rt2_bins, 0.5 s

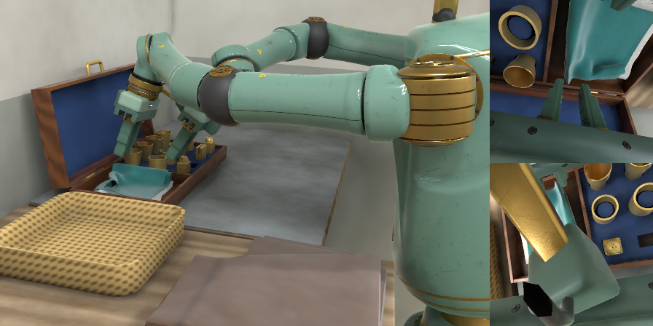R 606 52 84, 49 20 -85, 17 -98 -13, 29. L 711 81 81, 27 17 -95, -18 98 13, 23. Base. Camera 64 1033 411, 35 -89 -29, -92 -38 5

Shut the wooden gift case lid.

0 109 125 147 119 126 145 188 113 136 146 118 128 145 202 128 128 128
